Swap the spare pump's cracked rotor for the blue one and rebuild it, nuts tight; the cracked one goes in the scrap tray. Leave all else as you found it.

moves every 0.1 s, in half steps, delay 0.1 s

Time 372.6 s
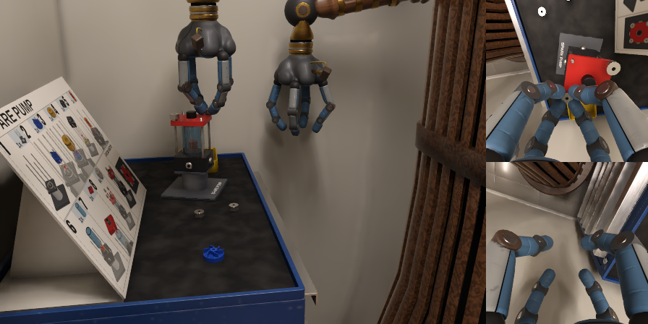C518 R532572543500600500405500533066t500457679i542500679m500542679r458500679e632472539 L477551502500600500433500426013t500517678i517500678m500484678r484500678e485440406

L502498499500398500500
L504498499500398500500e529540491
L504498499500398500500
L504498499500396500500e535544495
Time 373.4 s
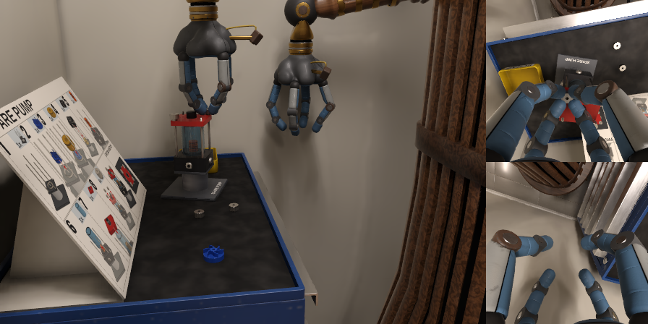C518 R532572542500600500405500533066t500457679i542500679m500542679r458500679e632472539 L477551501500600500576500434013t500517678i517500678m500484678r484500678e500459402

L504498499499394502500
L504498499499392502500e545542508
L504498499499390502500
L504498499499390502500e550538515
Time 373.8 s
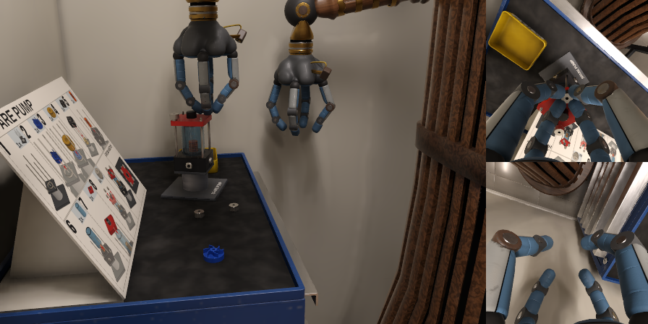C518 R532572542500600500405500533066t500457679i542500679m500542679r458500679e632472539 L477551501501600500599499511013t500517678i517500678m499484678r484500678e510469403

L504498499499390502500
L504498499499390502500t500494497i491500495m501509495r509500495e547530519
L504498499501390502500t500498499i497500499m500503499r503500499
L504498499501402502500t500501500i501500500m500499500r499500500e537522518
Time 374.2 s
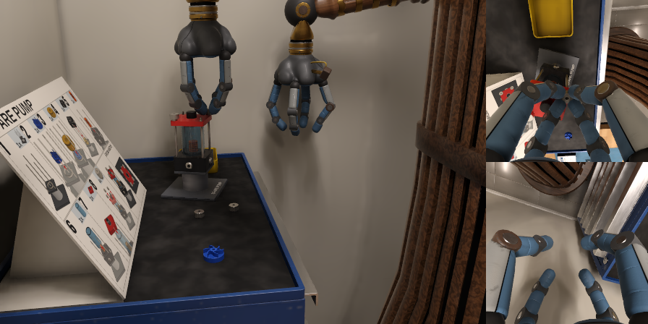C518 R532572543500600500405500533066t500457679i542500679m500542679r458500679e632472539 L477551501501600500558500582014t500517678i517500678m500484678r484500678e521477407

L502494499500476500500t500501500m500499500r499500500
L502490501500560500500t500502499i501500499m500499499r498500499
L502490501499602502500t500502500i501500499m499498499r497500500e455474482
L502492499499612502500t500504500i504500500m500496500r496500500e448466478
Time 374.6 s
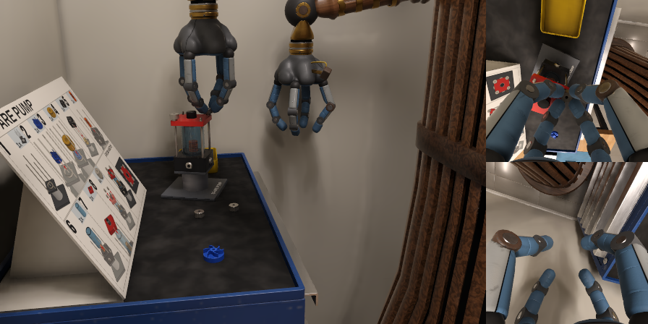C518 R532572542500600500405500533066t500457679i542500679m500542679r458500679e632472539 L477549502500600500559500581018t500519678i519500678m500481679r482500678e523478408

L501494496500612500500i503500500m500496500e447462480
L502496499501612498500r497500500
L502498499501610498500t500502500i502500500m500498500r497500500e448458486
L502496499501608498500i502500501
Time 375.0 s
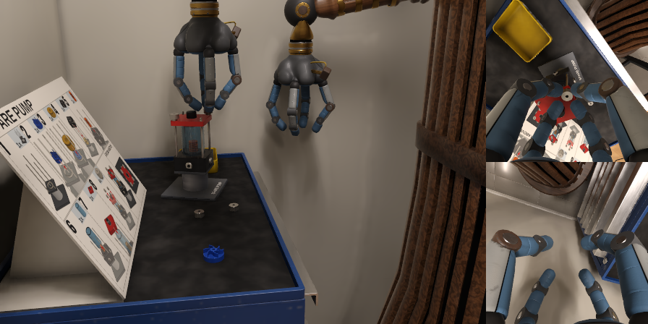C518 R532572542500600500405500533066t500457679i542500679m500542679r458500679e632472539 L477549502500600500600500508025t500522678i522500678m500478678r478500678e513471404

L503496497501606498500e451456491
L502498499501606498500
L501498498500606500500e453452498
L502498499500606500500
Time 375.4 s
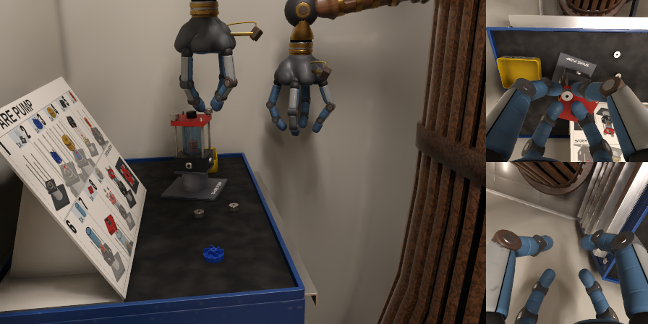C518 R532572542500600500405500533066t500457679i542500679m500542679r458500679e632472539 L477549502500600500574500433027t500524678i523500679m500477678r476500678e502461402

L502498499501606498500e460452502
L502498499501604498500
L503496497500602500500e465454507
L505498497500602500500
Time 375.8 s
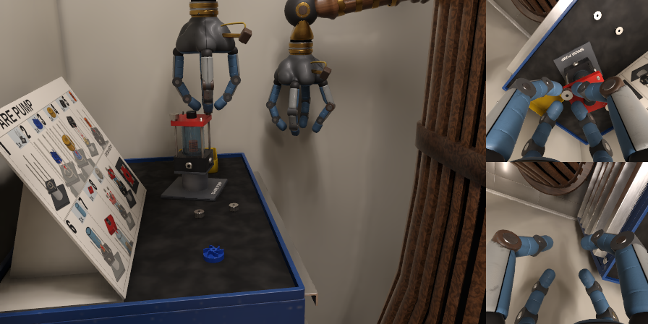C518 R532572542500600500405500533066t500457679i542500679m500542679r458500679e632472539 L477549501500600500503500400027t500524678i523500679m500477678r476500678e493451402

L502498499501602498500e468454512
L502498499501602498500
L502496499500602500500
L505498497500602500500e477458517
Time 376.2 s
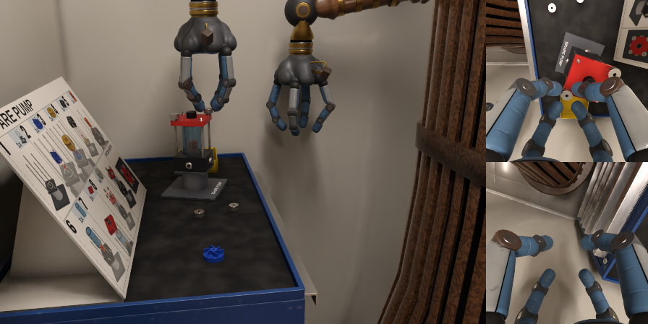C518 R532572542500600500405500533066t500457679i542500679m500542679r458500679e632472539 L477549502500600500432500427027t500524678i523500679m500477678r476500678e486441405

L503498497500600500500
L501498498500598500500
L502500499500596500500e483464518
L502502499500596500500
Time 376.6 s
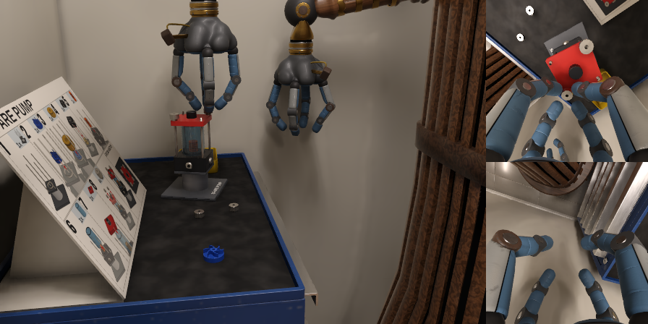C518 R532572542500600500405500533066t500457679i542500679m500542679r458500679e632472539 L477549502500600500400500495027t500524678i523500679m500477678r476500678e482433408

L502502499500598500500t500497500i497500500m500503500r503500500
L503504497500598500500t500496500i496500500m500504500r504500500e489472518
L503508497500594500500i495500500
L502504499500564500500t500496500i495500500m500505500r504500500
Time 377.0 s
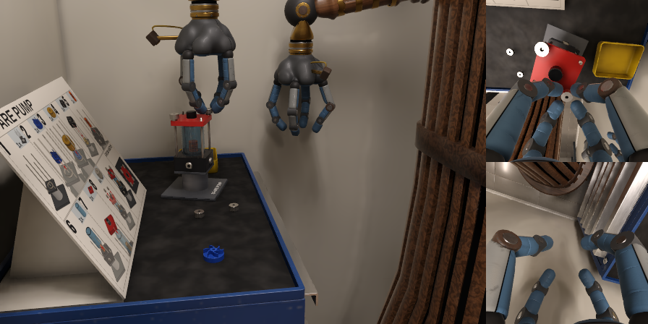C518 R532572542500600500405500533066t500457679i542500679m500542679r458500679e632472539 L477550501500600500423500564022t500521678i521500679m500479679r479500679e479426412

Lt500496500i495501500m500504500r504500500
L503500497502504499500i501501500m500505500r504500500
Lt500501500m501500499r505500500
L502500499500500500500t500498499i495501498m501505498r504500498
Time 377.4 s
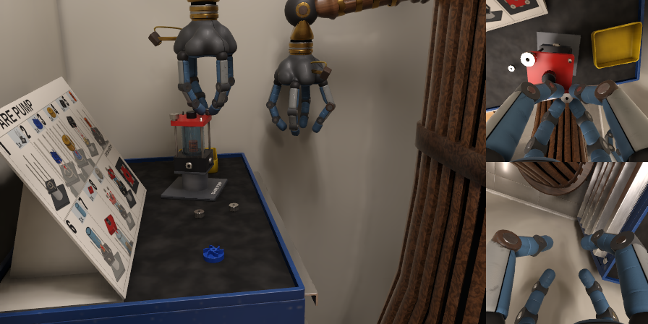C518 R532572542500600500405500533066t500457679i542500679m500542679r458500679e632472539 L477550501500600500437500578017t500518679i519499679m499482680r482500679e478424413

Lt500493496i488501495m501510494r508500495
L502500499500496500500t500489495i483501492m500515492r513500492
L502500499500466500500t500491495i485501492m500513493r512500493e503506497
L502498499500428500500t500494497i489501494m500510495r509500495
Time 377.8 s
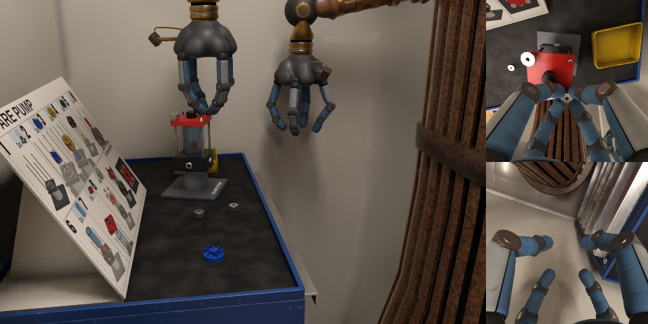C518 R532572543500600500405500533066t500457679i542500679m500542679r458500679e632472539 L477551501500600500434500575015t500517678i518499679m500483679r483500678e478424413

L502498499500406500500t500493497i488501494m500511495
L502498499500402500500t500492496i487501493m500512494r511501494e513530483
L503500497500402500500t500491495i485501492m500514492r513501493
L502500499499402502500m500514492
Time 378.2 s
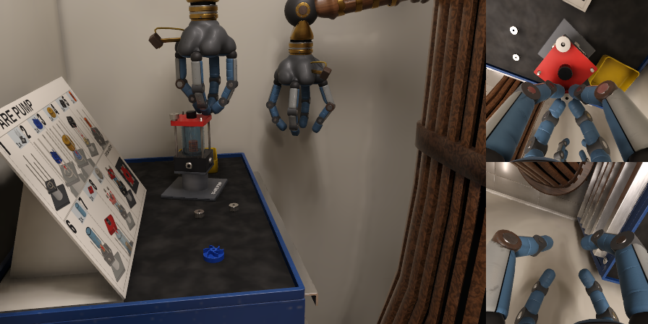C518 R532572542500600500405500533066t500457679i542500679m500542679r458500679e632472539 L477551501501600500400501506014t500517679i517499679m499483679r483500678e481431409

L502498499499402502500i485501492m501514492r513500492e516532486
L502498499500402500500
L502500499500400500500
L502498499500398500500e523538485
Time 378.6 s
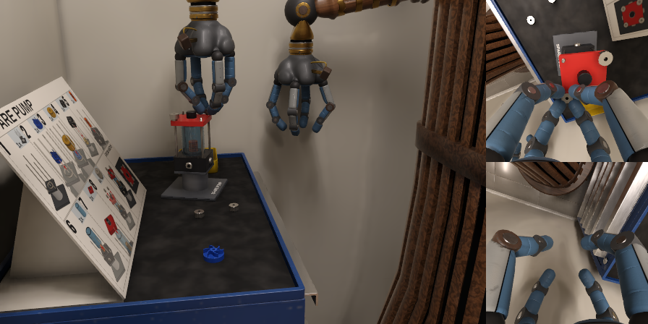C518 R532572543500600500405500533066t500457679i542500679m500542679r458500679e632472539 L477551502501600500418500443014t500517678i517499679m499483678r483500678e484437407

L503498497500398500500
L503498497499398502500e526540488
L504498499499398502500
L504498499500398500500e531542492
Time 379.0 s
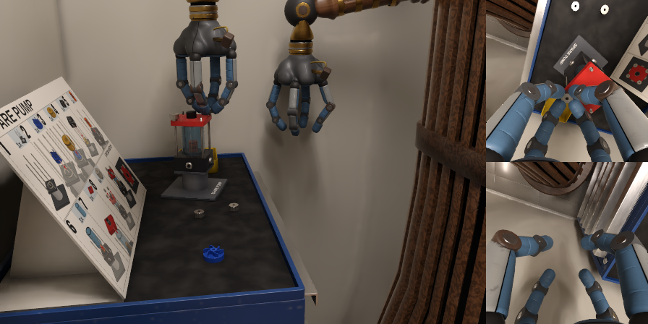C518 R532572543500600500405500533066t500457679i542500679m500542679r458500679e632472539 L477551501500600500482500402014t500517678i517499679m499483678r483500678e490446404

L502498499500396500500
L502498499499396502500e536544495
L504498499499394502500
L504498499499394502500e542542499
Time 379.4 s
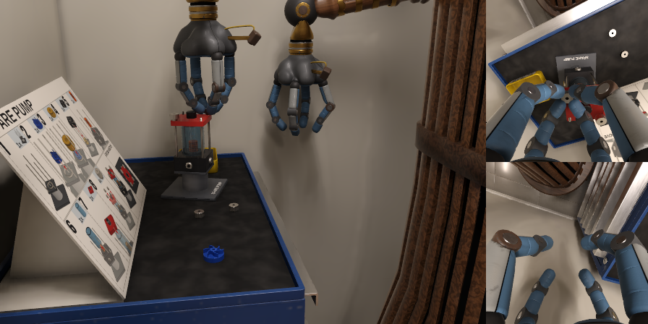C518 R532572542500600500405500533066t500457679i542500679m500542679r458500679e632472539 L477550501500600500557500418014t500517678i517499679m499483678r483500678e497456402

L504498499500394500500
L502498499500394500500e545542504
L504498499499392502500
L504498499499392502500e547540511
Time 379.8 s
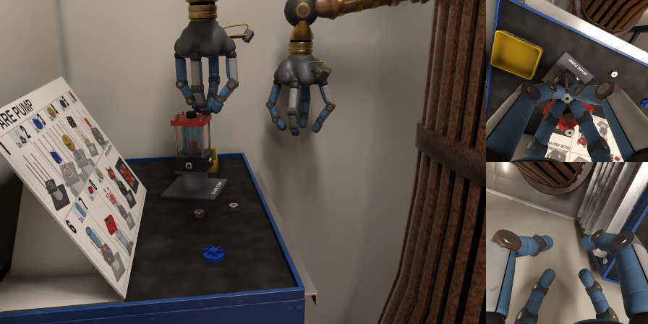C518 R532572542500600500405500533066t500457679i542500679m500542679r458500679e632472539 L477550501501600500599499486014t500517678i517499679m499483678r483501678e507466403

L504498499499390502500
L504498499499388502500e547534517
L504498499499388502500t500492496i488502494m502511495r511499495
L504498499499392502500t500497498i495501498m501504498r504500498e544528520
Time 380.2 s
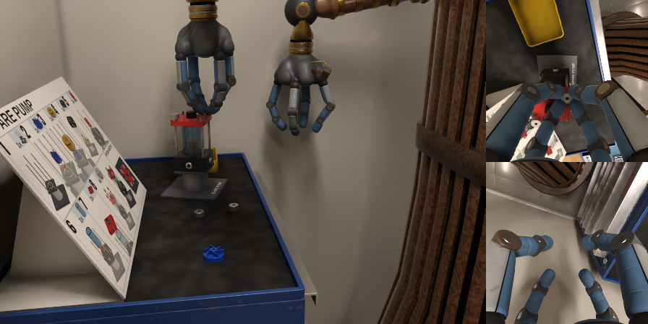C518 R532572543500600500405500533066t500457679i542500679m500542679r458500679e632472539 L477550501501600500576500565014t500517678i517498679m499483678r483501678e518475406

L504498499499396502500t500501500i501500500m500500499r499500500
L504496499499458502500t500501500m500499500
L504492499502546501500t500501500i501500500m500499500r499500500e478486490
L502488501502596501500t500502500i501500499m499499500r498500500e454472477
